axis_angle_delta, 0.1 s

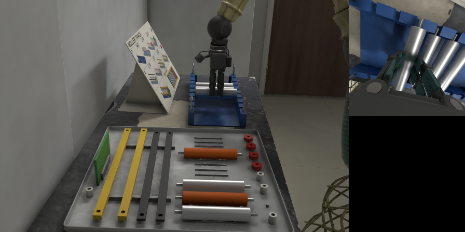R 545 -349 842, 0 0 -100, -7 -100 0, 31. Base. Camera 720 989 1335, -1 -91 -41, -100 1 1

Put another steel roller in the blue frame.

position: 0.1 0.0 -1.3; gripper: 0.0
base: 0.0 0.0 0.0
